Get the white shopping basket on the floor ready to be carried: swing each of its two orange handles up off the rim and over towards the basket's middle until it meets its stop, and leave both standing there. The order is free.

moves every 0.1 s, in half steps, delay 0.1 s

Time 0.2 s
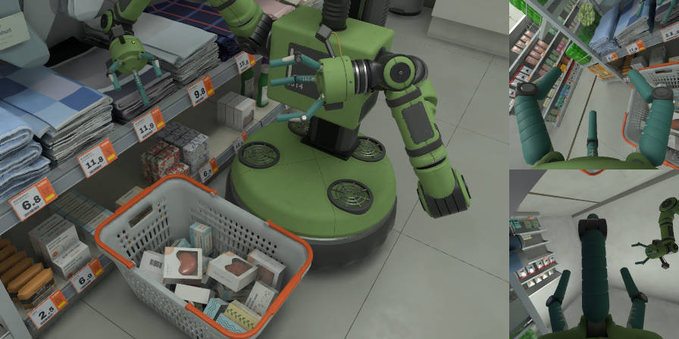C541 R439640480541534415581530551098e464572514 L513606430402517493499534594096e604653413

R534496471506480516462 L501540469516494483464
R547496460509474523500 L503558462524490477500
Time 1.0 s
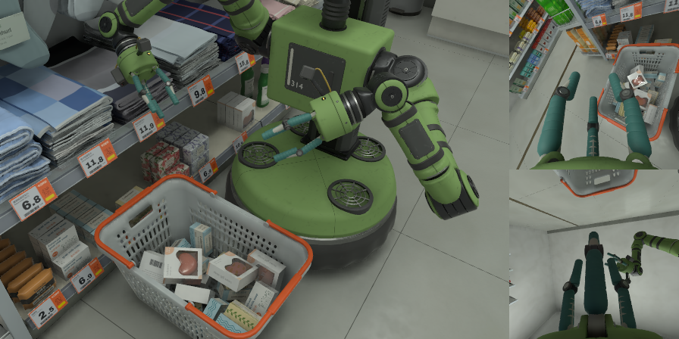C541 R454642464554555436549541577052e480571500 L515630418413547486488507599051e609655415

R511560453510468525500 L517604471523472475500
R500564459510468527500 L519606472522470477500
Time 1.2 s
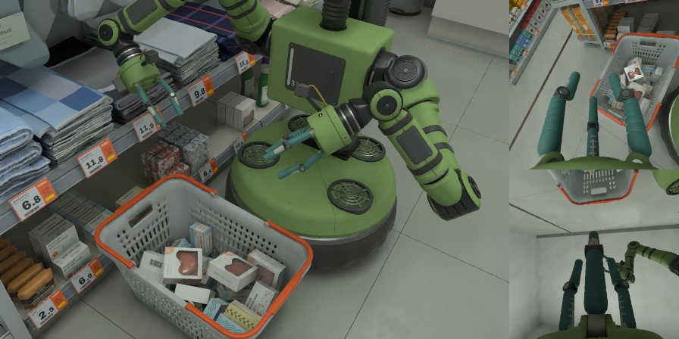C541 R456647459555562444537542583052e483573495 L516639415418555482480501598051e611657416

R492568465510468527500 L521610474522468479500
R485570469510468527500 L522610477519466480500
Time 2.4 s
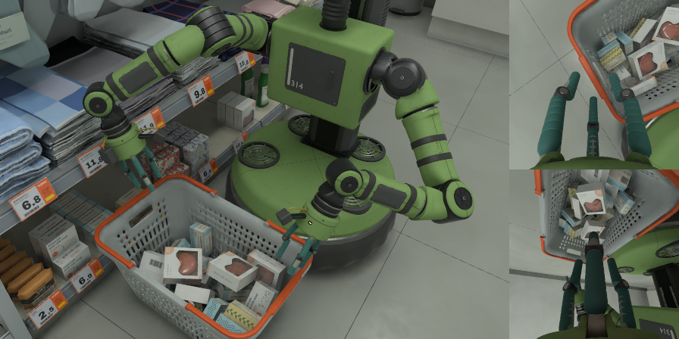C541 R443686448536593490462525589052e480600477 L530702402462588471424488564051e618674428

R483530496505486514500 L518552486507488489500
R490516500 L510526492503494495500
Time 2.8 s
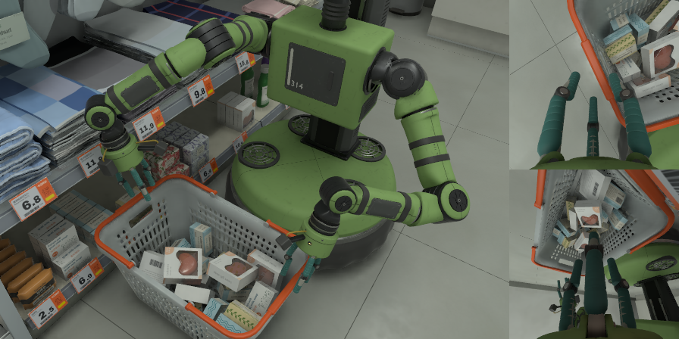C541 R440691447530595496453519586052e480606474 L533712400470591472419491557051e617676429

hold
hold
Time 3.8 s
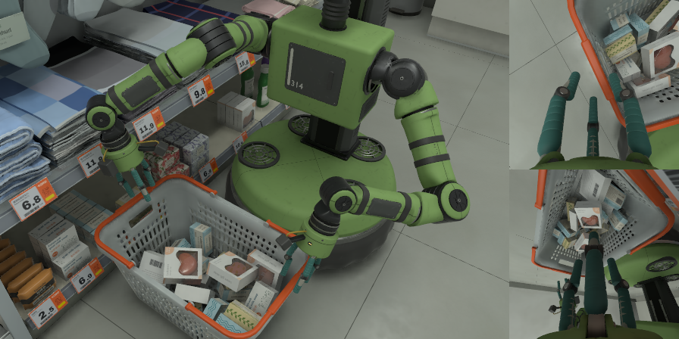C541 R440692447529596495452519586052e481606474 L533712400470591472419490557051e617676430

Re493490496 Le502482509
Re493488496 Le502478509
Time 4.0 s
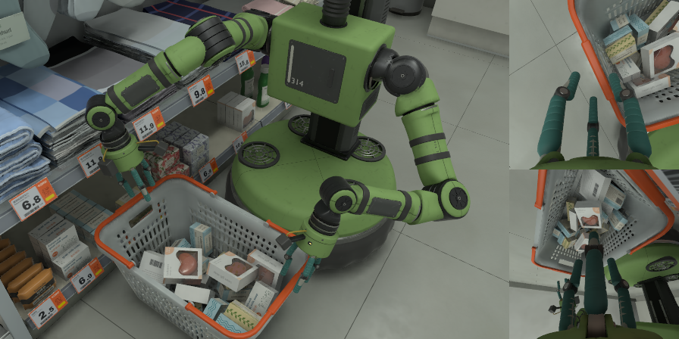C541 R440692447529596495452519586052e480604474 L533711400470591472419490557051e617675430

Re493488496 Le502474509
R500502500e490486498 Le501472511
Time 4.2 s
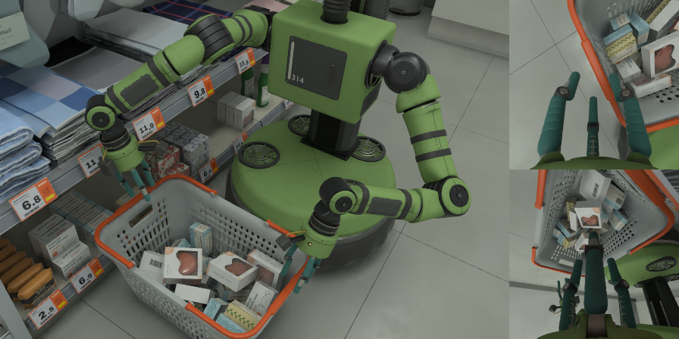C541 R440691447529596495453519586052e480603474 L533712400470591472419491557051e617673431

Re490486498 Le501472513
Re490484498 Le501470513
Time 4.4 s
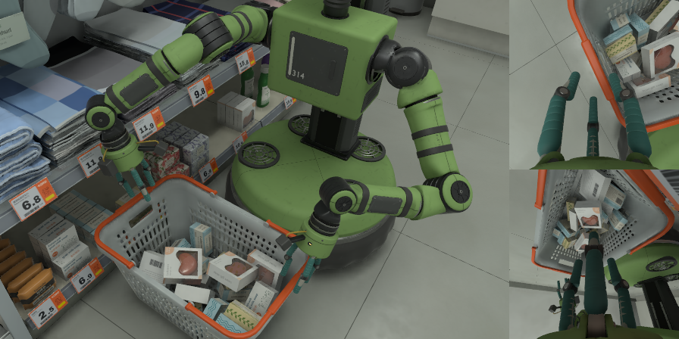C541 R440691447529596495452519586052e479602474 L533712400470591472419490557051e618670432

Re490484498 Le499468512
Re490486498 Le499466512
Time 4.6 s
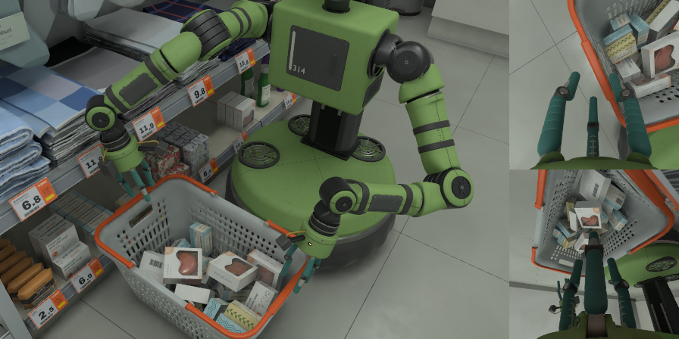C541 R440692447529596496452519586052e478601473 L533712400470591472419490557051e618668433

Re490486500 Le499466514
Re490486500 Le497464514
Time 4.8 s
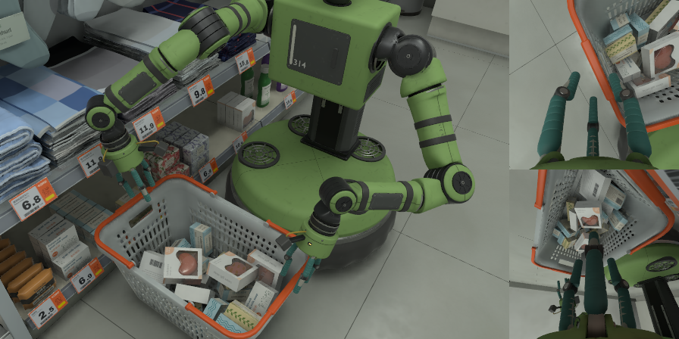C541 R440692447529596495452519586052e477599473 L533712400470591473419490557051e618665434

Re487486501 Le497464514
Re489486501 Le495464513
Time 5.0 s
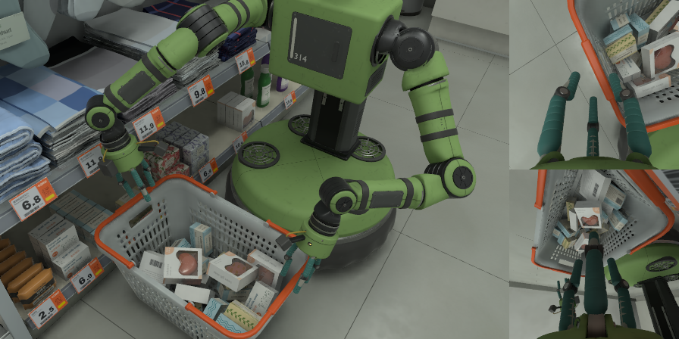C541 R440692447529596496452519586052e476598473 L533712400470591472419491557051e618662436

Re489488501 Le495464513
Re489488503 Le495462513
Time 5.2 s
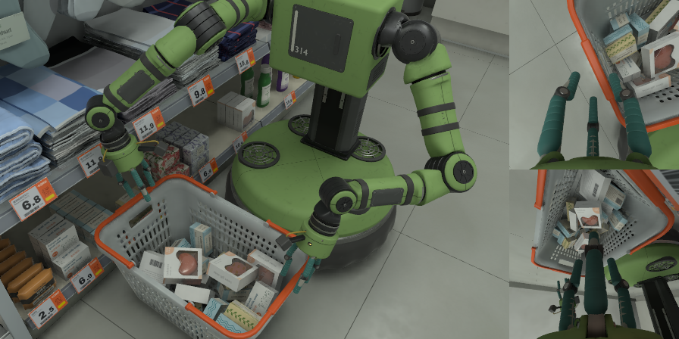C541 R440692447529596496452518586052e475597473 L533712400470591473419490557051e617658437

Re489488503 Le493462513
Re488490505 Le491462512
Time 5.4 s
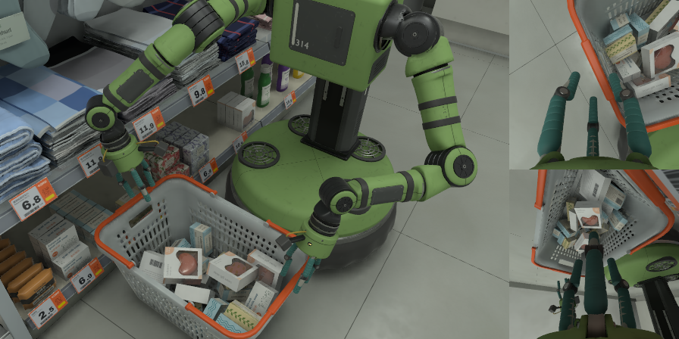C541 R440692447529596496452518586052e474596474 L533712400470591473419490557051e617655438

Re488490505 L500500502e491462512
Re488492507 Le489462512
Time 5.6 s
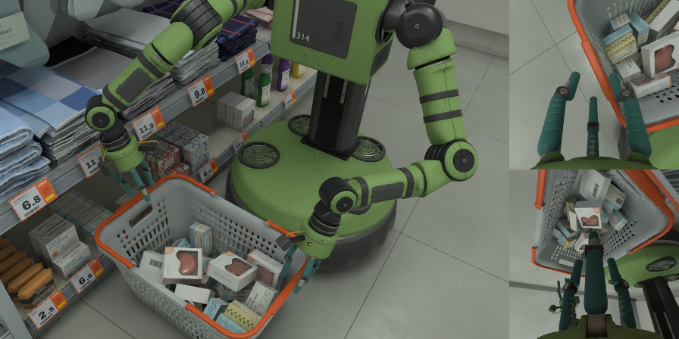C541 R440692447529596496452519586052e473595474 L533712400470591472419490557051e616651439

Re489492510 Le489462512
Re489494510 Le487462511
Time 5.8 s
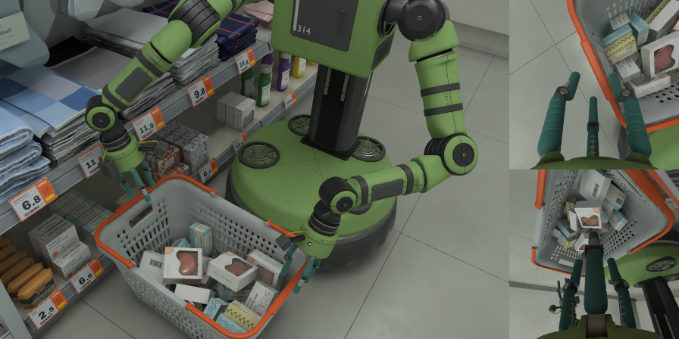C541 R440692447529596496452519586052e472594475 L533712400470591473419490557051e615648440

Re489494512 Le487462509
Re488496514 Le485462509
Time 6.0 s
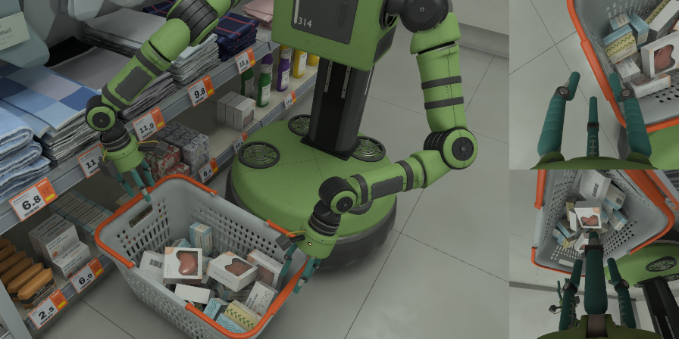C541 R440692447529596496452518586052e471593476 L533712400470591473419490557051e614644441

R500498500e491496512 L500498500e487468509
R500498500e493498511 Le490474508
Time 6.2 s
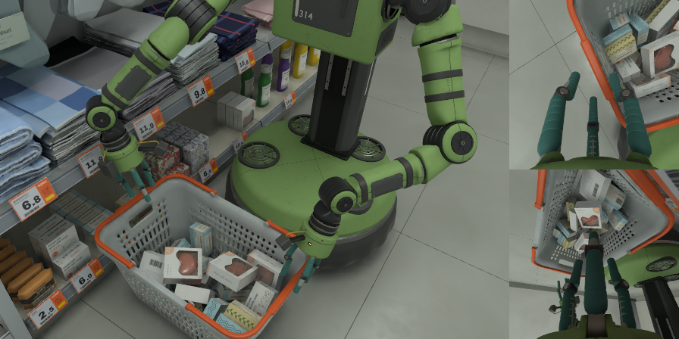C541 R440692447529596496452518586052e470593477 L533712400470591473419490557051e613641442

Re496498509 Le490480506
hold
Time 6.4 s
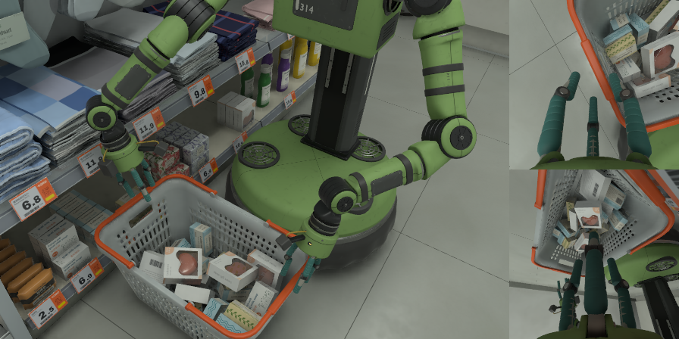C541 R440692447529596496452519586052e469593478 L533712400470591472419490557051e611638443

Re496498507 Le495488503
hold
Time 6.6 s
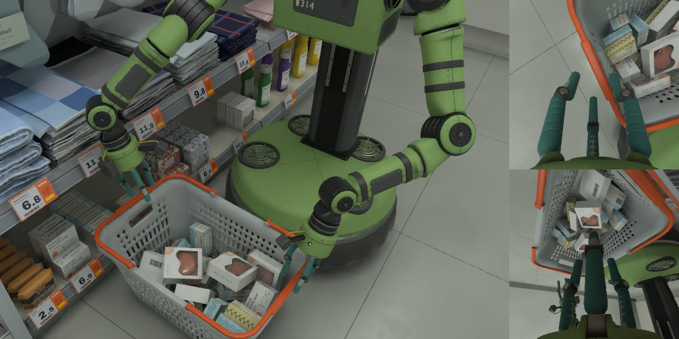C541 R440692447529596495452519586052e469593479 L533712400470591472419490557051e611637443

hold
hold
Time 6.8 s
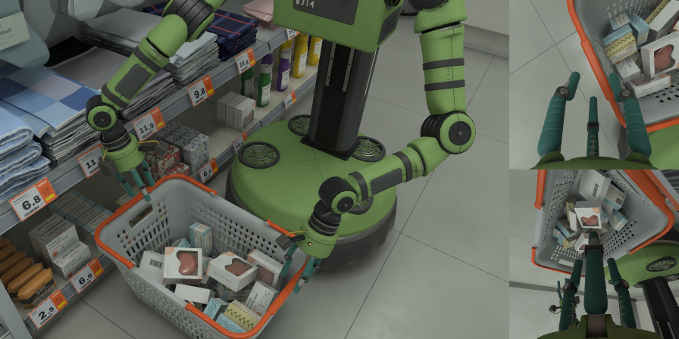C541 R440692447529596495453519586052e469592479 L533712400470591472419490557051e610636443

hold
R500498500 L500498500
hold
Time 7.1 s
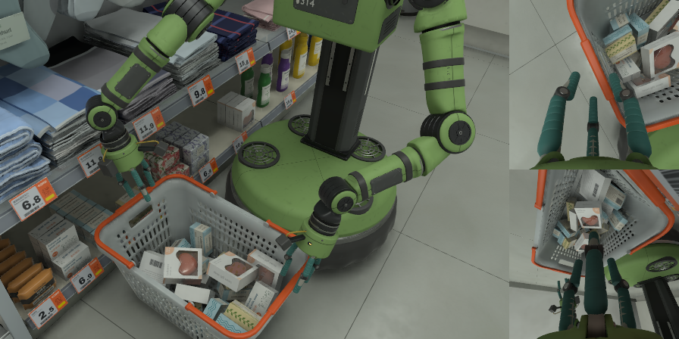C541 R440692447529596495453519586052e469593479 L533712400470591472419490557051e610636443

hold
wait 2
Re513514497
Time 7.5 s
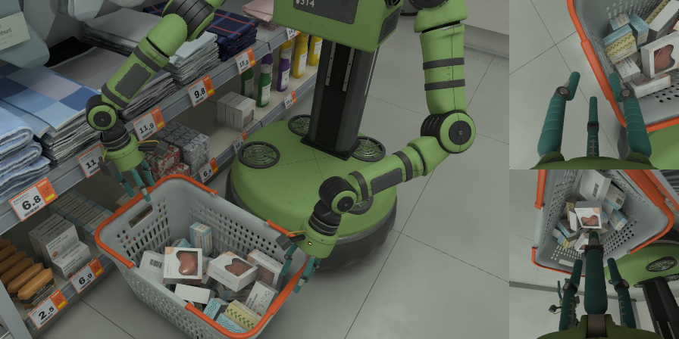C541 R440692447529596495453519586052e469592479 L533712400470591472419490557051e610636443

Re526524494
Re528530495
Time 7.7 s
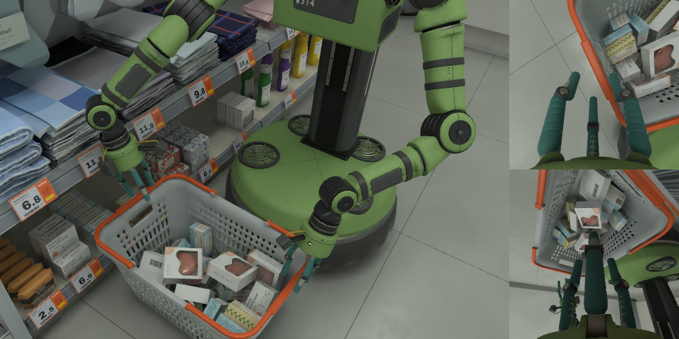C541 R439691447529596495453518586052e469593479 L533712400470591472419490557051e610636443

Re526530496
R500500500e523528499
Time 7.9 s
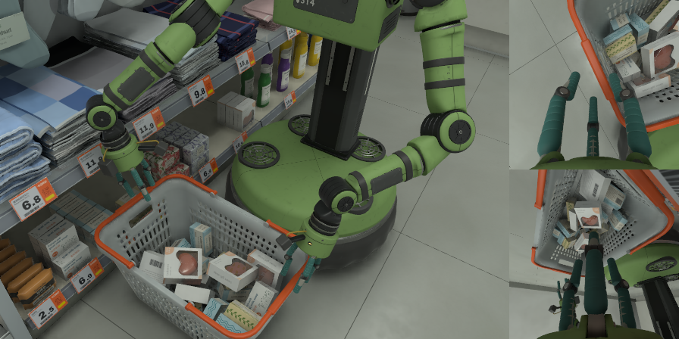C541 R440691447529596496453518586052e472596478 L533712400470591472419490557051e610635443

Re523532499
Re520532503
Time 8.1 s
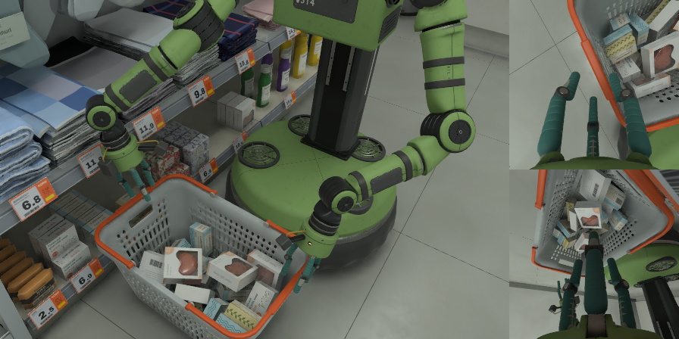C541 R440691447529596496452518586052e474598478 L533712400470591472419490557051e610635443

Re517532504
Re515534508
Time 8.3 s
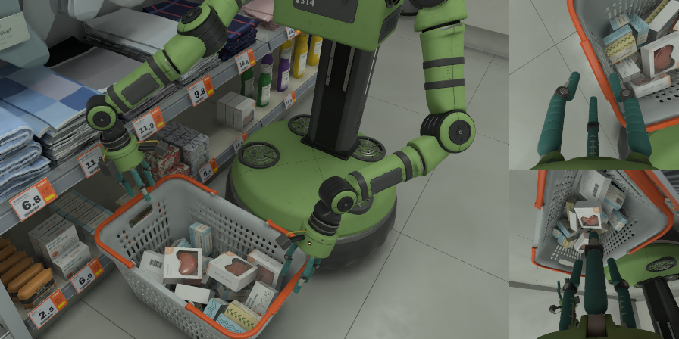C541 R440691447529596496452518586052e476601478 L533712400470591472419490557051e610636443

Re514534510
Re511534513
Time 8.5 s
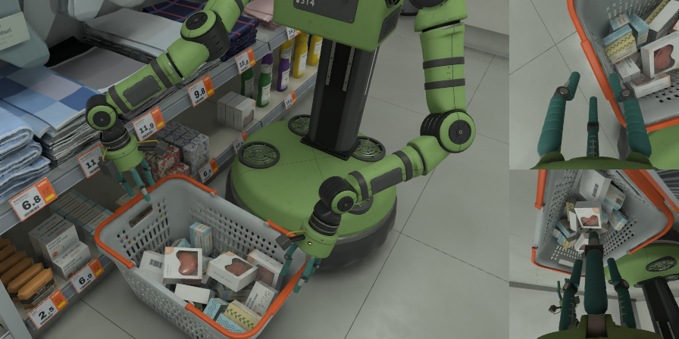C541 R440691447529596496452518586052e477604479 L533712400470591472419490557051e610636443

Re509534515
Re506534516
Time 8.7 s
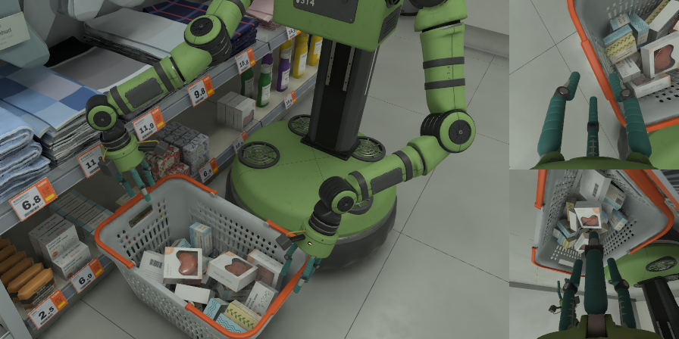C541 R440691447529596496452518586052e479607480 L533712400470591472419490557051e610635443

Re504534517
Re502532519
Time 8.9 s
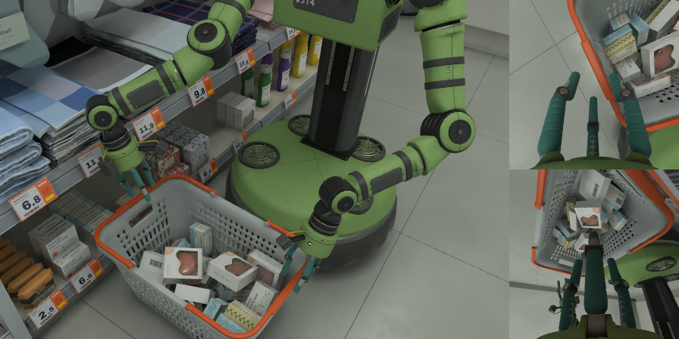C541 R440691447529596496452518586052e479610482 L533712400470591472419490557051e610635443

Re499530520
Re496530524
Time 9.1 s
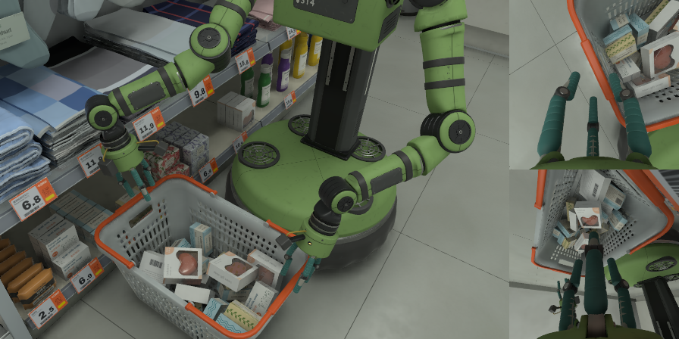C541 R440691447529596496452518586052e480613483 L533712400470591472419490557051e610636443

Re494530525
Re491528527
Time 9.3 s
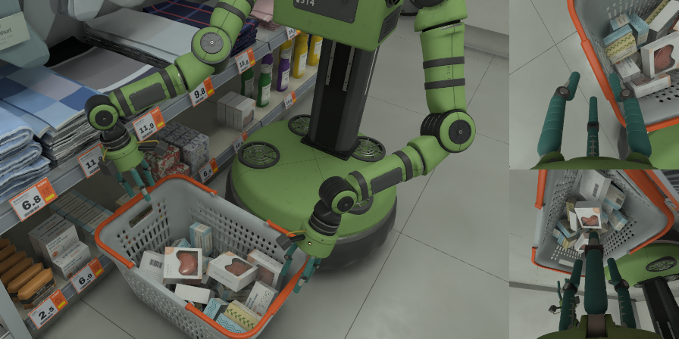C541 R440691447529596496452518586052e480616485 L533712400470591472419490557051e610635443

Re489526526
Re487524526
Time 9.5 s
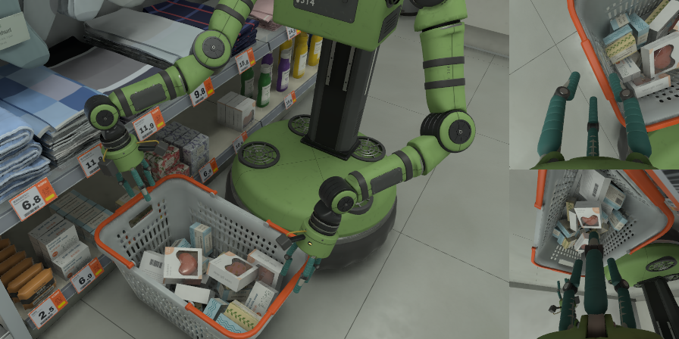C541 R440691447529596496452518586052e479618488 L533712400470591472419490557051e610635443

Re485522527
Re483520529
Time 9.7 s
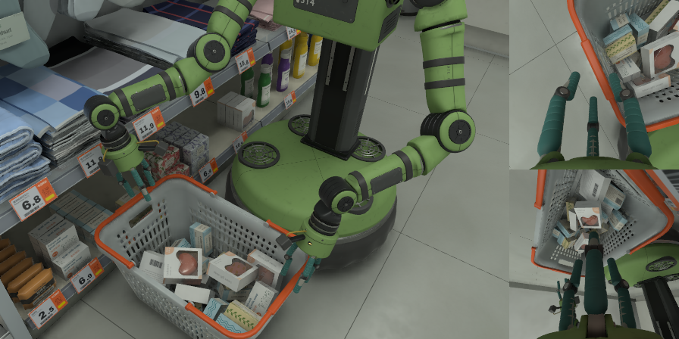C541 R440691447529596496452518586052e478620490 L533712400470591472419490557051e610635443

Re481518528
hold
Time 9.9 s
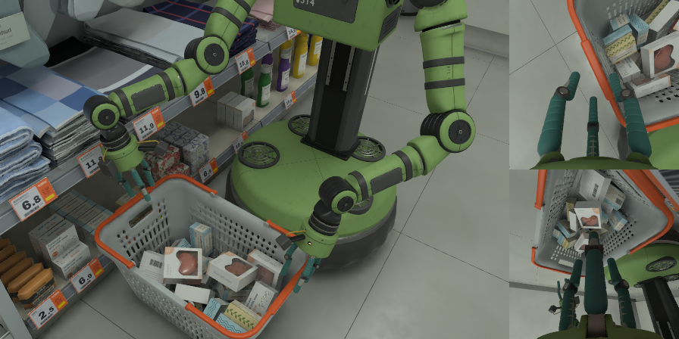C541 R440691447529596496452518586052e477622493 L533712400470591472419490557051e610635443

Re488508514
hold
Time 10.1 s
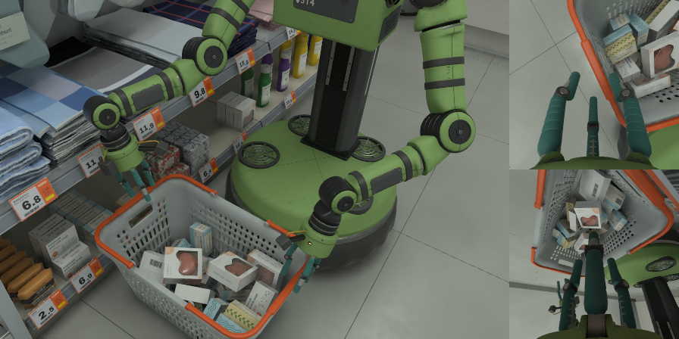C541 R440691447529596496452518586052e475624495 L533712400470591472419490557051e610635443

hold
hold
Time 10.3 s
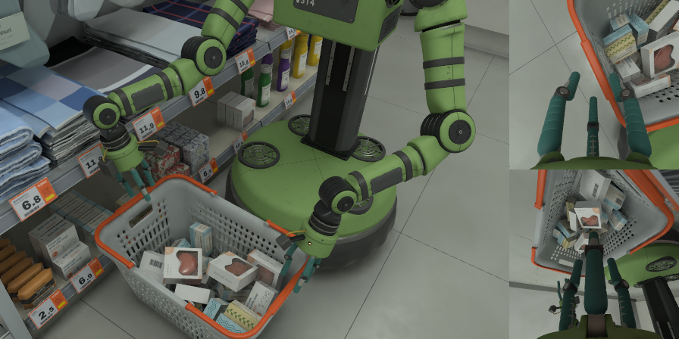C541 R440691447529596496452518586052e474624496 L533712400470591472419490557051e610635443

R498504508501496506500
R498508518502490515500
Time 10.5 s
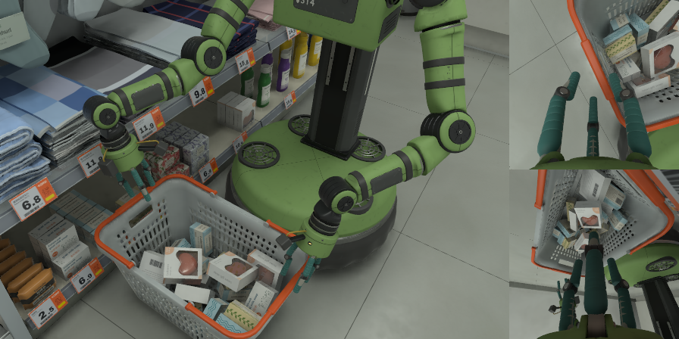C541 R440691447529596495452518586052e474624496 L533712400470591472419490557051e610635443

R496514532504482526500
R496518540504478534500
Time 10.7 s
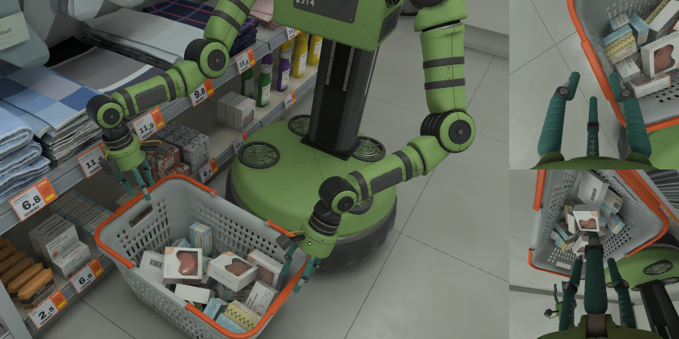C541 R439692449524597497448515584052e476626497 L533712400470591472419490557051e610635443

R495522546504476536500
R493524546503476538500
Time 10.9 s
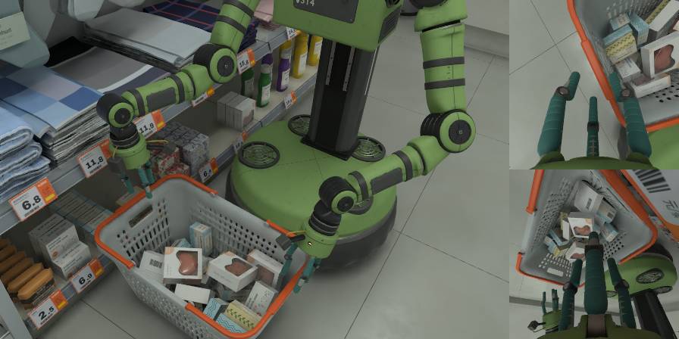C541 R439694453513599500441508580052e481631500 L533712400470591472419490557051e610635443

R492526548505476538500
R490528547505476538500
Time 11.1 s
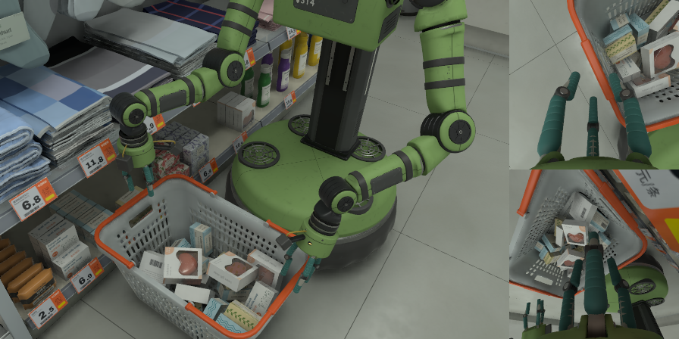C541 R438696457501600501435500576052e486636504 L533712400470591472419490557051e610635443

R488532549505474538500
R484536548505474538500
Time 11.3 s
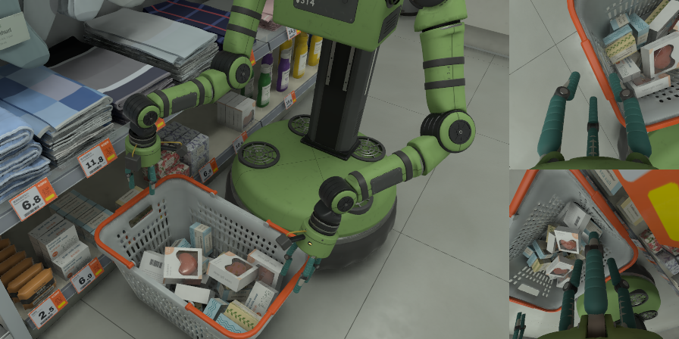C541 R437699462489599502430491570052e491640510 L533712400470591472419490557051e610635443

R479544544505476538500
R474548539505476536500
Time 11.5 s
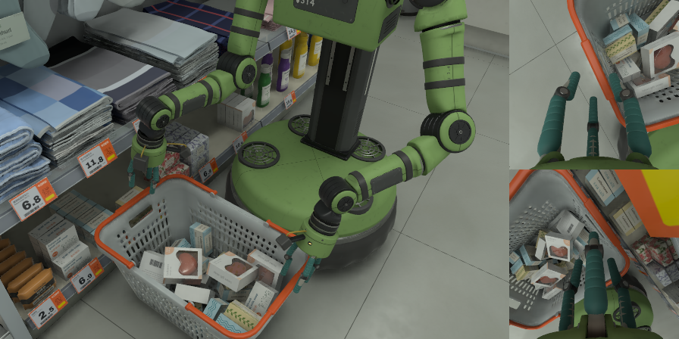C541 R436702466477597502426481564052e494643516 L533712400470591472419490557051e610635443

R472546528504480532500
R477536519503484523500
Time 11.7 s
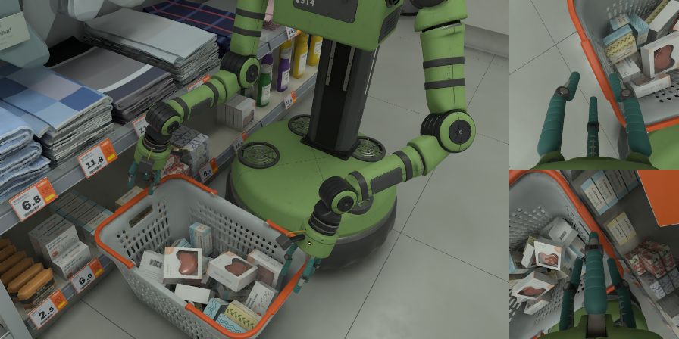C541 R433707469466594502424471558052e496645522 L533712400470591472419490557051e610635443

R486522507501492515500
hold
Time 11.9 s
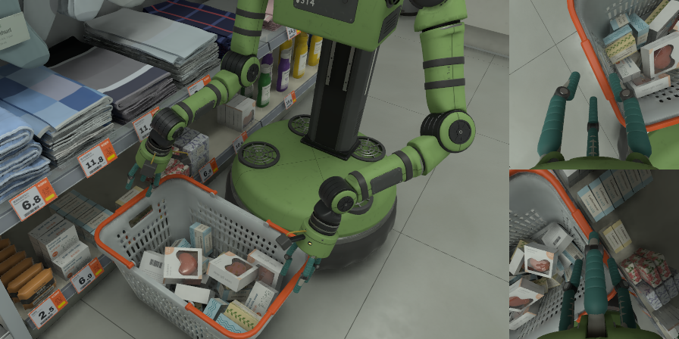C541 R431710471459591501424465554052e496646525 L533712400470591472419490557051e610635443

hold
hold
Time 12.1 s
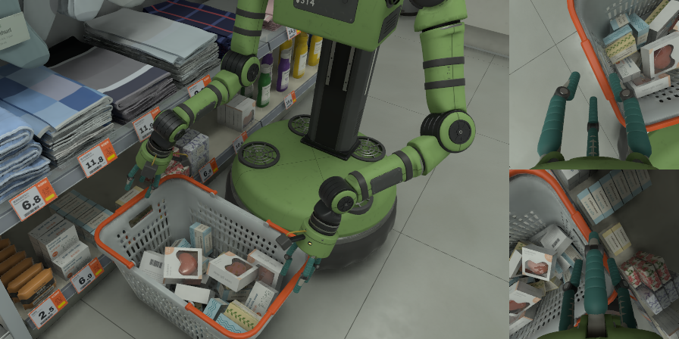C541 R431710471457590500424464554052e497647526 L533712400470591472419490557051e610635443

R487528501 L494528492
R475552502 L485554484
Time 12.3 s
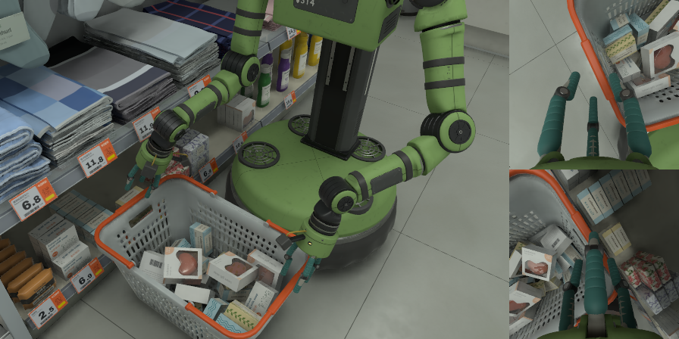C541 R431710471457590500424464554052e497647526 L533712400470591472419490557051e610635443

R468564503 L480566483
R473554500 L482554483
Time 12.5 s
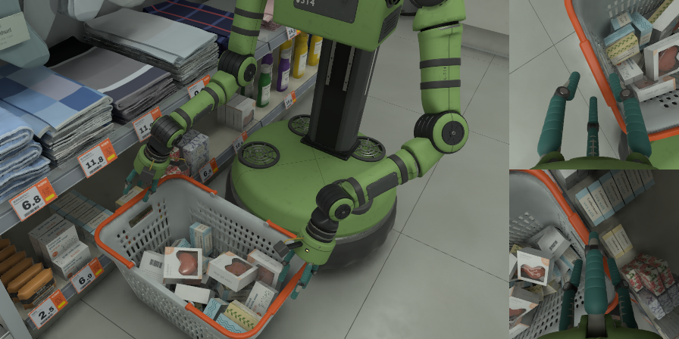C541 R428716471458591501424464554052e494646524 L532718398470591473419490557051e607636444

R485532501 L490532489
hold
